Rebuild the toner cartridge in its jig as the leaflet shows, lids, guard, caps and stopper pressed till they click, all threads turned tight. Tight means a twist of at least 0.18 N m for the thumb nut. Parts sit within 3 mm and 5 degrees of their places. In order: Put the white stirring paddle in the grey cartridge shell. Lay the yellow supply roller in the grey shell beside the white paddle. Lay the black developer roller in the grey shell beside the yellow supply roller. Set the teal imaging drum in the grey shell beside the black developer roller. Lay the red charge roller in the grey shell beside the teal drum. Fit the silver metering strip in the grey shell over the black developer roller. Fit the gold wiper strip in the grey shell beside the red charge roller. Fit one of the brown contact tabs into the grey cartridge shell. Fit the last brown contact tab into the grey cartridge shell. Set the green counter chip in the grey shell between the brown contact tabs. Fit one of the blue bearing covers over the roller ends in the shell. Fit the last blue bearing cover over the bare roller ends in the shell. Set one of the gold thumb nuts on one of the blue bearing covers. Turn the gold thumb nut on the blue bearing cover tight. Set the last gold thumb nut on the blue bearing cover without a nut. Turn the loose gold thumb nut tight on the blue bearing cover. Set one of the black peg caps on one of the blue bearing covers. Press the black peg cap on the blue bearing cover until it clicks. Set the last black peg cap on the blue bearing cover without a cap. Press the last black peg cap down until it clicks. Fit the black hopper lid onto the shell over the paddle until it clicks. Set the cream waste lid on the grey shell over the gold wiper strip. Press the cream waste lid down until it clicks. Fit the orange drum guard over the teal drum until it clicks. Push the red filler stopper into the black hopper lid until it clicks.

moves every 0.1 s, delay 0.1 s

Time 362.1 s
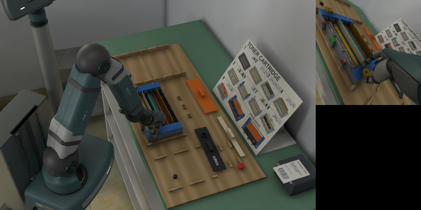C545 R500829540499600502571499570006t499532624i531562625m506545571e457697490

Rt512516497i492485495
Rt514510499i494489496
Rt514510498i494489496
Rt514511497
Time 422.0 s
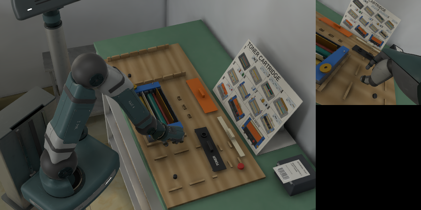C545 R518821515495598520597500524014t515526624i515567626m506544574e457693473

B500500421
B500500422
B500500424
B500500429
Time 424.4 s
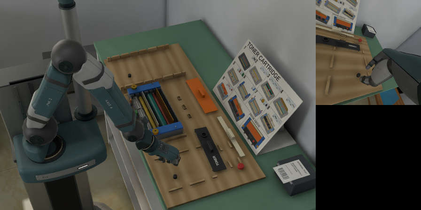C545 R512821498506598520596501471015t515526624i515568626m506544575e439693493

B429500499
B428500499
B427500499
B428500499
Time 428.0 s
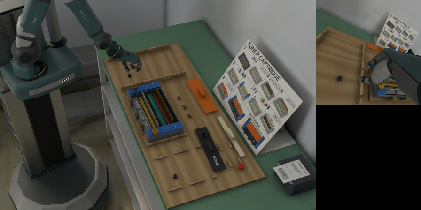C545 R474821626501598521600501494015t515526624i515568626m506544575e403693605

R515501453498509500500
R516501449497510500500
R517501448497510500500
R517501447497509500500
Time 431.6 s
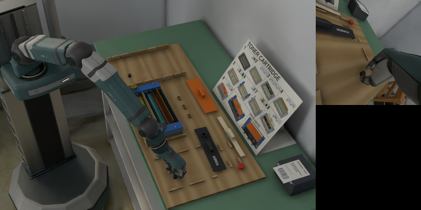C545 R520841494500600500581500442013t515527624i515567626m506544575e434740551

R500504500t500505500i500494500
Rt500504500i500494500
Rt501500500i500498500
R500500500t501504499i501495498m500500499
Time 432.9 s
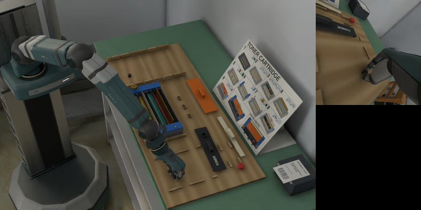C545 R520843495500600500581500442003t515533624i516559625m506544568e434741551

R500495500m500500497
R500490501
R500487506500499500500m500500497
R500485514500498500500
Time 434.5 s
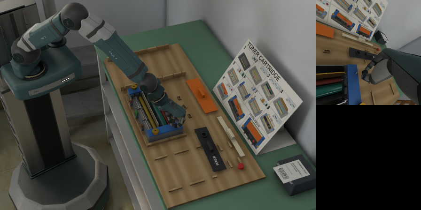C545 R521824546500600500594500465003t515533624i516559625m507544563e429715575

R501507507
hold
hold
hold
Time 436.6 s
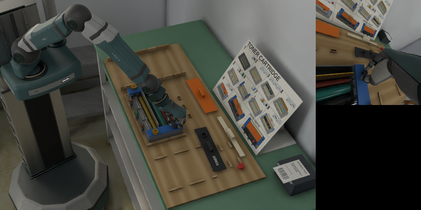C545 R521829548498600502594503465009t515530624i515563626m507544563e432717575

Rm500499504
R500497500m500499507
R500491500m500500505
R497488501m500501504
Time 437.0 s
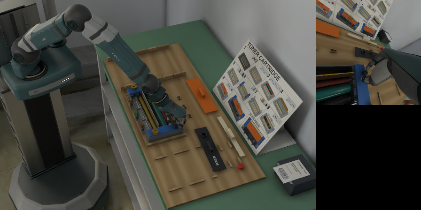C545 R521829548498600502594503465011t515528624i515565626m507543567e431717576

R491490502m499501503
R489496503
R490500502m500500502
R493503502500500501500m500500502
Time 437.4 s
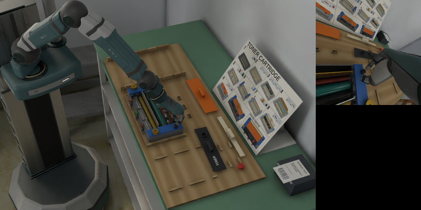C545 R519825549498600502594503465011t515528624i515565626m506544572e429714576

R496504501
R499504500
R500504500
R500505500i500501500
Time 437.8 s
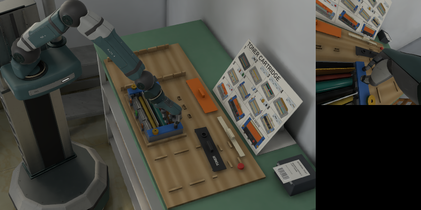C545 R517826550498600502594503465011t515528624i515565625m506544574e428713576

R499506500
R499507500i499502500
R499508500
hold
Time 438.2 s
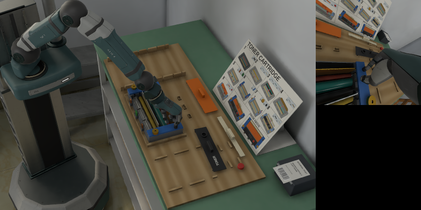C545 R517826550498600502594502465011t515528624i516564625m506544574e429714576

Ri499503501
R498505500
R498501500i499504501
R499497500i499504501
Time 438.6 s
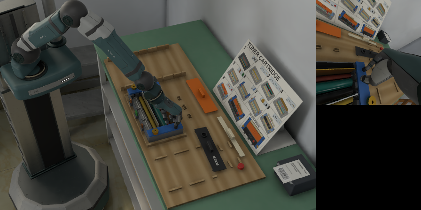C545 R517827550499600502594502465011t515528624i515564625m506544574e429714576

R499493499
R500492499i500501501
Ri500499500
hold
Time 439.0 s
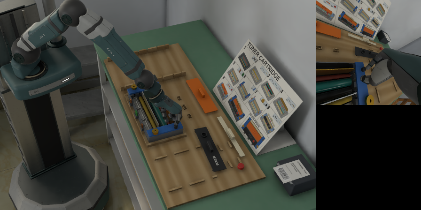C545 R517825550498600502594503465013t515528624i515568626m506544574e427712577

Ri500498499
hold
R496500506500499500500
R491500518500497500500
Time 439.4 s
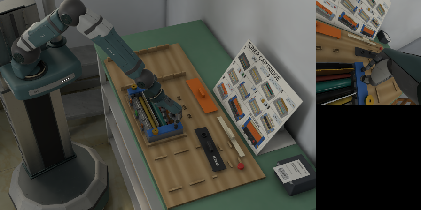C545 R517824550497600502594503465012t515528624i515566625m506544574e427712577

R485500530500495500500t500497500i500503500
R480499539500494499500
R477500545500493499500
R476500547500492500500
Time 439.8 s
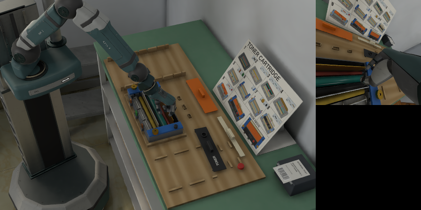C545 R511824561498600502596503471015t514526624i515567625m506544574e424708582

R476500548500491500500t501500500
R476500549500491500500
R476500549500491500500
R477500549500490500500
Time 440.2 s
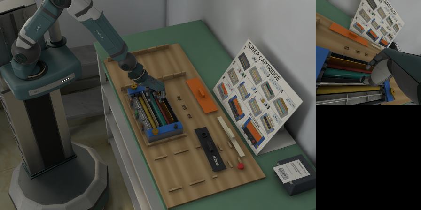C545 R499824583499600501599501485016t515525624i515568625m506544574e418702590

R477500549500490501500
R476500549500489501500
R476500549500489500500
R476500550501488500500
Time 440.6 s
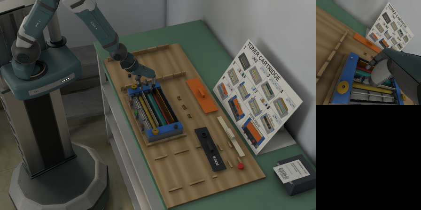C545 R490824601498600500600502499016t515525624i515568625m506544574e413698597

R476500550501488500500
R476499550501487500500
R476500550500487500500
R476500550501487500500
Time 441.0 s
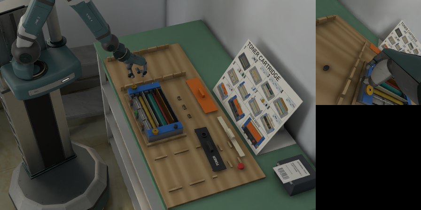C545 R480824621499600500599501517016t515525624i515568625m506544574e408695604

R477503548501487500500
R478509544501488500500
R484514533501491500500
R492518518
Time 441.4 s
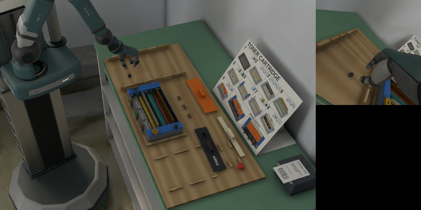C545 R469826641500600500593500537016t515525624i515568625m506544574e406695611

R497516507
hold
hold
hold
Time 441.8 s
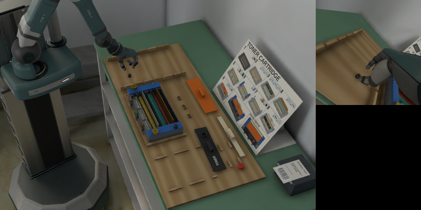C545 R468831644500600500592500539016t515525624i515568625m506544574e410698615

hold
R501513500
R501525499500499499500
R501525499
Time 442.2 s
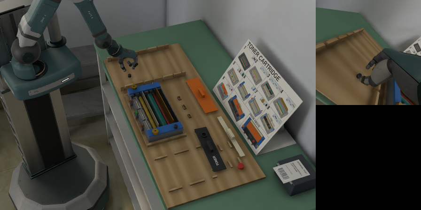C545 R468835644500600500592500539016t515525624i515568625m506544574e412699616

R500517499500500500500t500505500i500496500
R499511499
R499507500i500496500
R500504500t500504500i500496500
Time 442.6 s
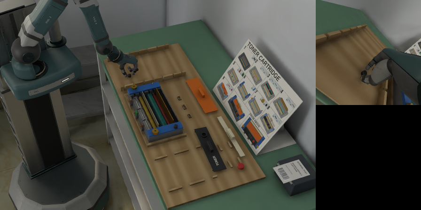C545 R468842644500600500592500539010t515529624i515565625m506544574e419705619

R500501500t500504500i500496500
Ri500496500
Rt499504500i500495500
R500500500t500501500i500499500
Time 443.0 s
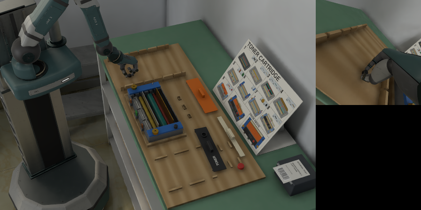C545 R468843644500600500592500539005t515532624i515561626m506544574e420706619

Rt501505498i501495498m500500499
Rt501509497i501492497m500500497
Rt501510497i502491497
Rt501510497m500500497
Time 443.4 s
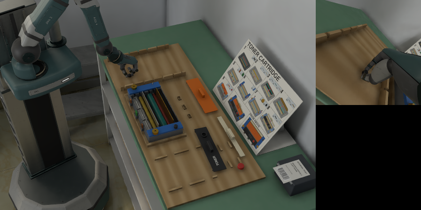C545 R468843644500600500592500539003t515534624i516560625m506544572e420706619

Rm500500497
Ri501491497m500500497
Rm500500497
R500499500
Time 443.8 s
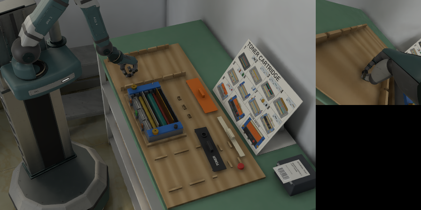C545 R468843644500600500592500539003t516534624i516560625m506544569e420706619

R500494500m500500497
R501489499
R506485493500502500500m500500497
R514482485500505500500
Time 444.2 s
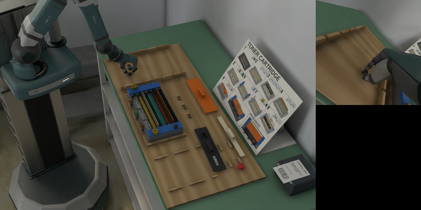C545 R469840643500600500592500539003t516534624i516560625m506544566e418704618

R524481475500508500500m500500497
R533480467500510500500
R537480464500511501500
R537480463500511501500
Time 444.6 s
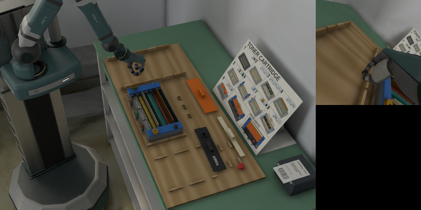C545 R478832634500600500596500529003t516534624i516560625m506544563e415700611

R535482463500510500500
R532485465500509500500
R523495474500506500500
R513504485499503499500
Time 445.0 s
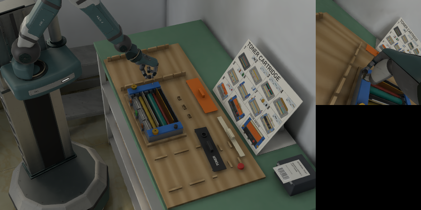C545 R494824619499600501599501512003t516534624i516560625m506544563e416700604

R505505493t501507498i501493498m500501500
R502502496t501504499i500496499
R500500498t501503499i500497499m500500502
Rm500499503
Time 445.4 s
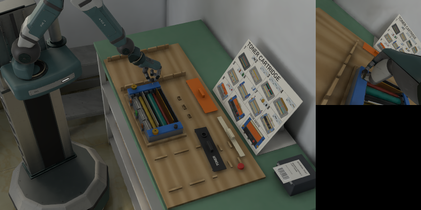C545 R496826616500600500599500511004t516534624i516560625m506545562e418701603

R500500500500501500500m500499503
R500501498502504501500
R500502497504507502500
R500501498503505502500
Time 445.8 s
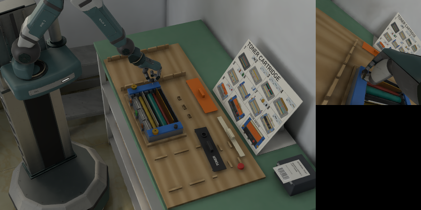C545 R497826615499600502600501507003t516534624i516561625m506544565e418701603

R500500499501502501500
hold
hold
R500501500
R499503500499499500500
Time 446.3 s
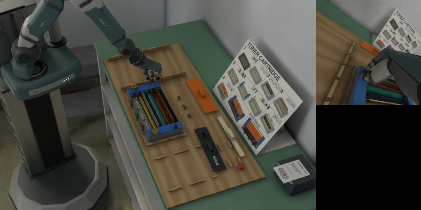C545 R497826615497600504600502504003t516534624i516561625m506544566e418701603

R499504501
R499504501
R500504500
R500504500
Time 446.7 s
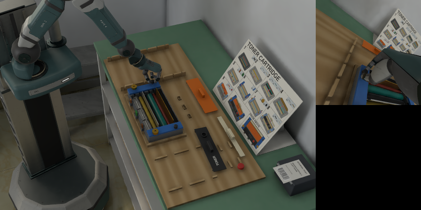C545 R496828615497600504600502505003t516534624i516561625m506544566e419702603

R500503500
hold
hold
hold
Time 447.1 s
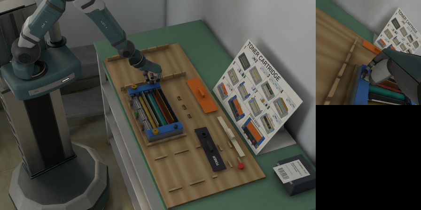C545 R496829615497600504600502505003t516534624i516561625m506544566e420703603

Rt500502500i500498500
Rt500499500i500499500
Rt500498500i500502500
Rt500497500i500503500
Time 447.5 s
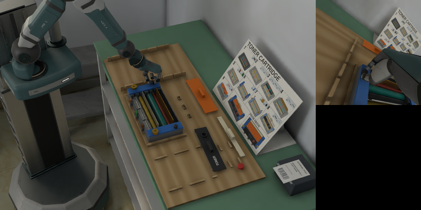C545 R496829615497600504600502505005t516533624i515562626m506544566e420703603

Rt500497500
Rm500500501
Rt500498500i500501500m500500502
Ri500501500m500500502
R500496500t500498500m500500502
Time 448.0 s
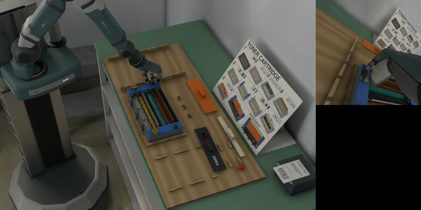C545 R496829615497600504600502505010t516529624i515565626m506544567e420703603

R500490500m500500502
R497488499500500499500m500500502
R492491499m500500502
R489496499500499499500m500500502
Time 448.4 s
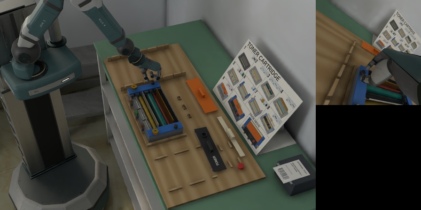C545 R495826615498600504600502505011t516528624i515565626m507544569e418701603

R490500499m500500502
R493503499m500500502
R497504500m500500502
R499504500m500500502
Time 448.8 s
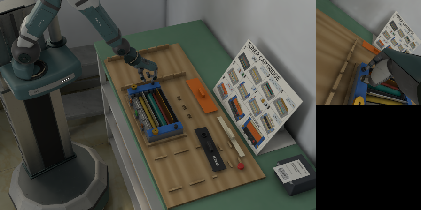C545 R492826615499600503600501506011t516528624i515565626m507544572e416699602

R500504500m500500502
R500504500i500501500
R500505500500500501500i499501500
R499507499i499502500
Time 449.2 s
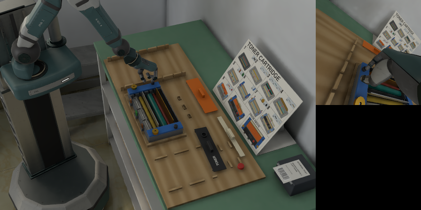C545 R492826615499600504600500506011t516528624i516565625m507543574e416700603

R499507499
R498507499
hold
R498505499i500503501
R499500499
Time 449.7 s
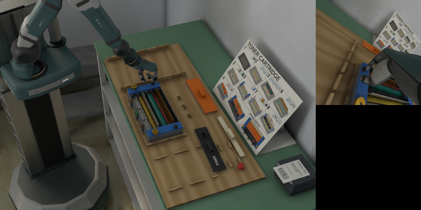C545 R492827615500600504600500506011t516528624i515564624m507544574e417700603

R499496499i499503502
R500493500
R500493500i500499500
R500496500
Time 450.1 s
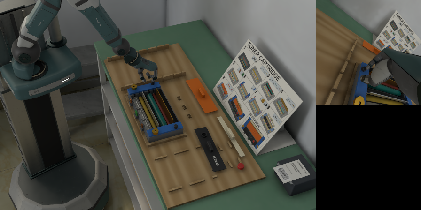C545 R492825615499600503600501506013t516528624i515568626m507544574e415699602

hold
hold
R508500489498500499500
R517501477496500498500t500498501i500501500
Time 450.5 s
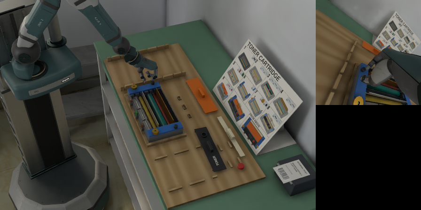C545 R492824615498600503600501506012t516528624i515566626m507544574e415699602

R526502466494500498500
R530503460493499498500t500499500
R532503457492499497500
R533503455492498497500
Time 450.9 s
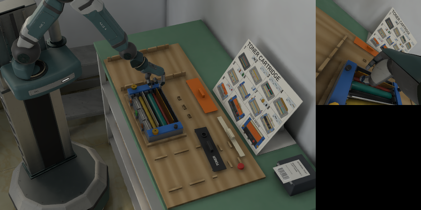C545 R502825602501600496600499507014t515526625i515567626m507544574e420702598

R533503455492498497500
R532503455492498498500
R532502455491497498500
R533503455491497498500
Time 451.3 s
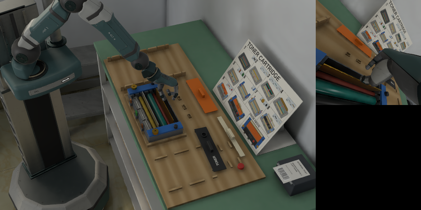C545 R517826583504599484600497509014t515526624i515567626m507544574e427709591

R533503455491497498500
R532503456491497498500
R532503456491496498500
R532503456491496499500
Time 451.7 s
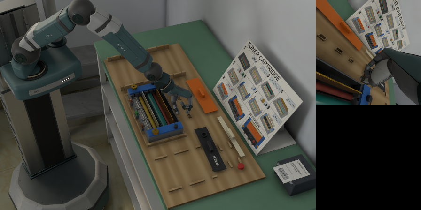C545 R531828564507596472599497515014t515526624i515567626m507544574e435718584

R533503456491496499500
R533503457491496499500
R531503459491496499500
R528503462491496499500
